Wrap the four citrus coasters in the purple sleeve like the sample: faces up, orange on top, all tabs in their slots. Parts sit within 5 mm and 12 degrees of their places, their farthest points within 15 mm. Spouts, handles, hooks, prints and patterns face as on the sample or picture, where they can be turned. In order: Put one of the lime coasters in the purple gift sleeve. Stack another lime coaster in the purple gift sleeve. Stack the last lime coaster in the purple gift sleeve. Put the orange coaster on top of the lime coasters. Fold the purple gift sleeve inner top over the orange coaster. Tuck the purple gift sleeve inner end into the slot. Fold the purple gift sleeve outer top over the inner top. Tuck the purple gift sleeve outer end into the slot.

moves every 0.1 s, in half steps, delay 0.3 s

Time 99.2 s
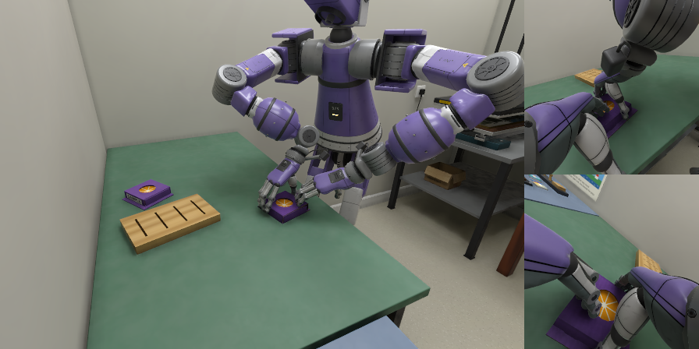C526 R514623442497600497422495437096t514487622i521607624m504605625r488605622e473539478 L543618442484589542598508520096t515519619i521388620m504386621r488386617e625527407

Lr494506503
Rt500519504i501488504
hold
hold
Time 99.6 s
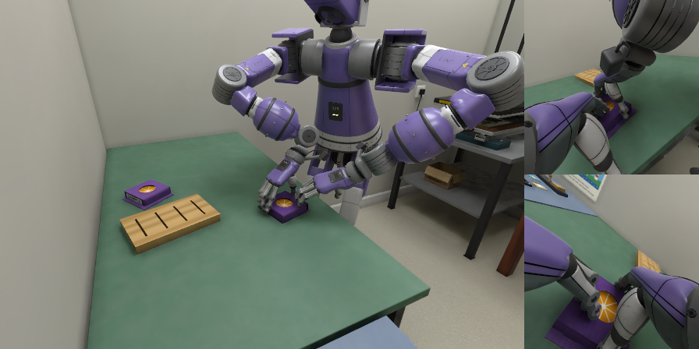C526 R514623441496600496422495437096t514486621i521607624m504604626r488604622e473539478 L543618442484589542598508520096t515519619i521388620m504386621r488386617e625527407

hold
R499506502 L500510500r494507503
L500508500
R500506500t499518503i500488503m500492501r499496501 L500506500
R500504500 L500504500
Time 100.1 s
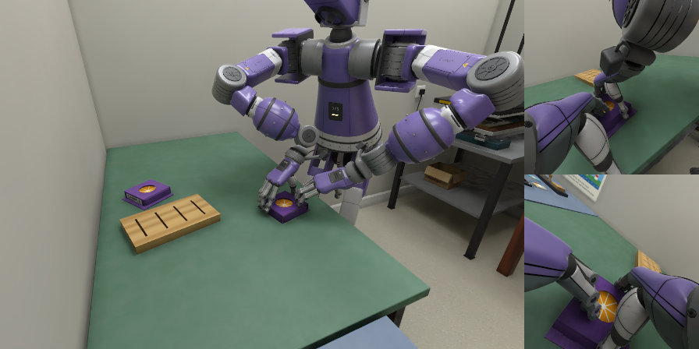C526 R514623441496600496422495437096t514486622i521607624m504604626r488604622e473539478 L543618442484589542598508520096t515519619i521388620m504386621r488386618e625527407

L501502498
L501502498
hold
Ri500488504r500495501
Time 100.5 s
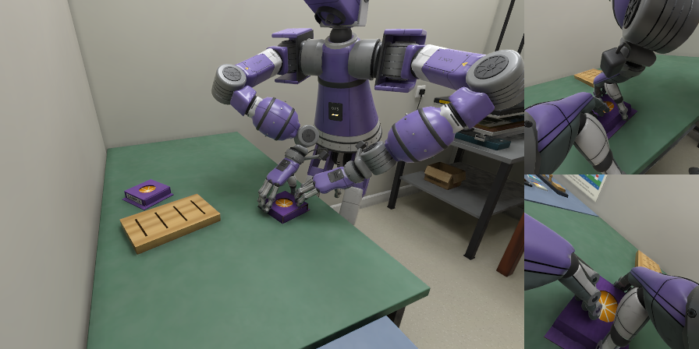C526 R514623441496600496423495437096t515487622i521608623m504604626r487604622e473539478 L542617442485589542598507520096t515519619i521388620m504386621r485387618e624526407

Lr498505502
hold
R500500500500500500500i500486504r500494502 Lr499505501
hold
Lr500504501
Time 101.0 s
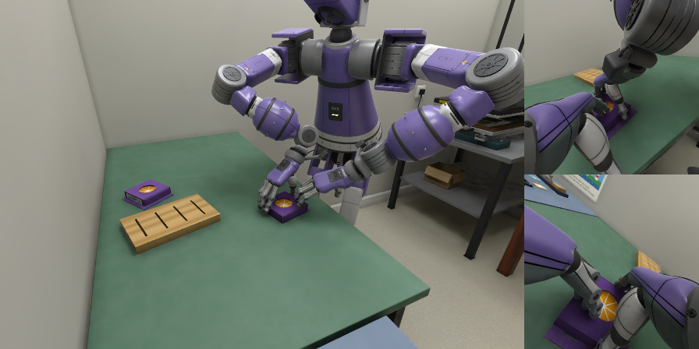C526 R514623441496600496423495437096t515488623i521609623m504605626r487605622e473539478 L542617442485589543598507520096t515519619i521388620m504386621r484387619e624525407

hold
Rt498513502i500488504m501492501r500495501 Lr501503501
R498502499t499506501i500495502m500497500r500498501 Lr501503501
R498504499504500498500t500499500i500501500m500501500r500501500 Lr501503501
Ri500502499m500501499r500501499 Lr501503501
Rt500499500i500502499m500502499r500502499 Lr501503501
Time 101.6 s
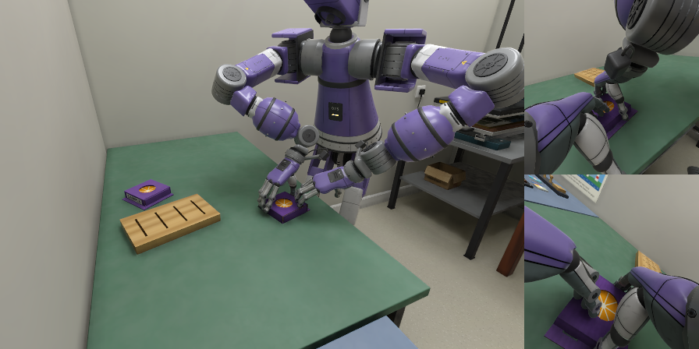C526 R514623441496600496423494437096t515487622i521610623m504605626r487605622e473539478 L542617442485589543598506521096t515519619i521388620m504386621r486387618e624525407

Rt500501500i500503498m500503498r500503498 Lr501502501
Rt500498500i500505497m500505498r500505497 L500504503r501502501
Rt500492495i500511493m500510494r500508495
Rt500487492i501515488m500513492r500512492
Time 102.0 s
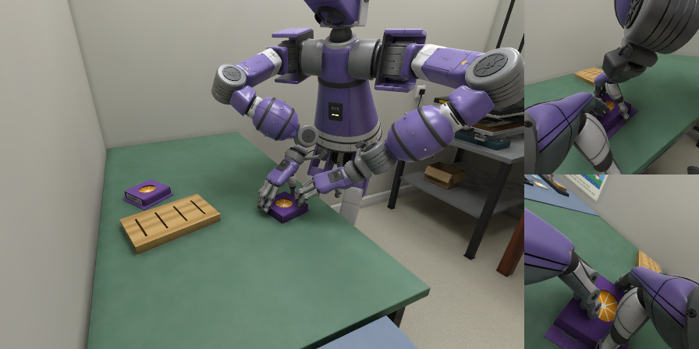C526 R514623441497600497423496437096t515484621i520611622m504608624r487608621e473539478 L543617442486589543598506521096t515519619i521388620m504386621r487387618e624525407

Rt498491493i501512489m500509493 Lr500502501
Rt499497497i501504495m500503497r500505497
Rt500501500i500497501 Lr500501501
Rt501502501i500495504m500499501
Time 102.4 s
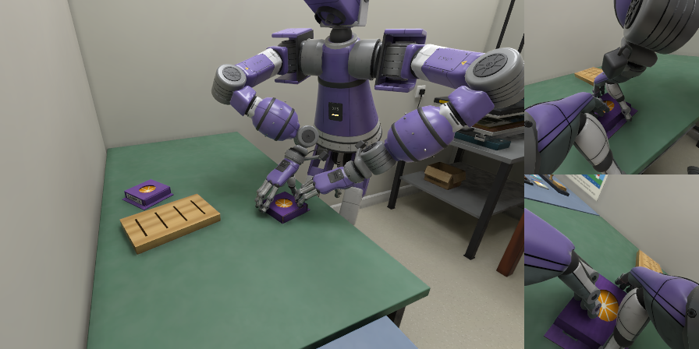C526 R514623441497600498423496437096t515473615i521623614m504620617r487619614e473539478 L542617442485589543598506521096t515519619i521388620m504386621r488387618e624525407

Lr500501500
Ri500498502
Lr499501500
R502502501 L502504501
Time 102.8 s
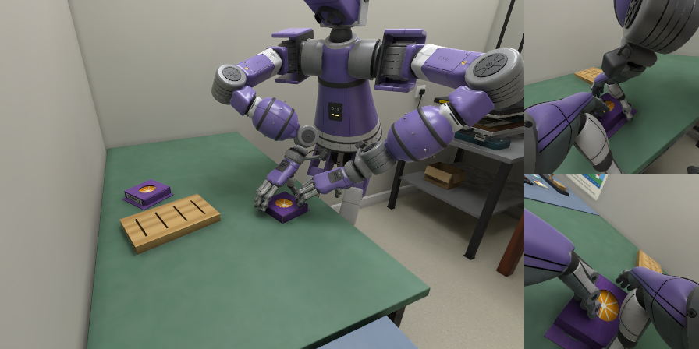C526 R514623441497600498423496437096t515474615i521619615m504619617r487620614e473539478 L543617442486589543598506521096t515519619i521388620m504386621r488387618e624525407

hold
L500506500
hold
R500502500500502500500
Lr498501501
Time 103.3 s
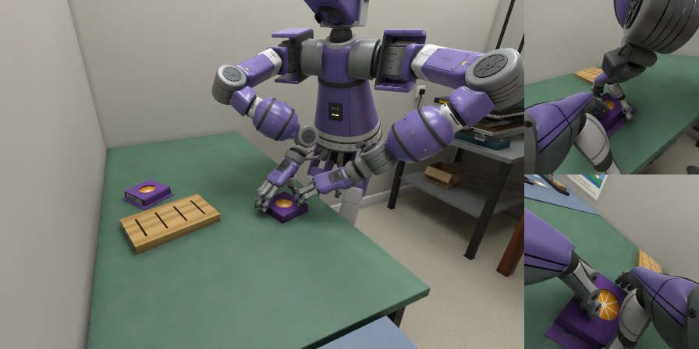C526 R514624442497600498423496437096t515475615i521619616m504619617r487620614e473539478 L543618442485589543598506521096t515519619i521388620m504387621r488386617e624526407

hold
hold
Lr497501501
hold
Le504508501
